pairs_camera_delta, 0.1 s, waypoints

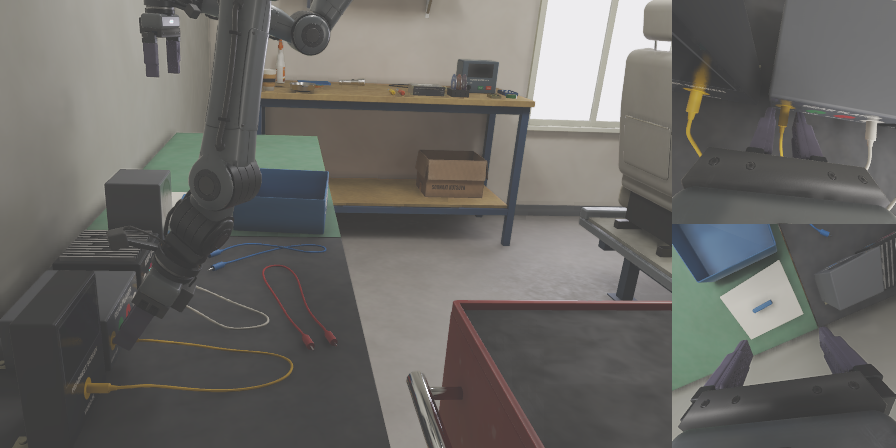R -399 -357 1363, -4 94 33, -20 32 -93, 94. L -308 162 876, -58 78 23, -8 -34 94, 26. Base. Camera 511, 4 -94 -33

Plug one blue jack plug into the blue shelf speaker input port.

R: position x=+0 y=+0 z=+0 | L: position x=+5 y=-7 z=-1 | base forward=+0 left=+0 turn_left=+0.0
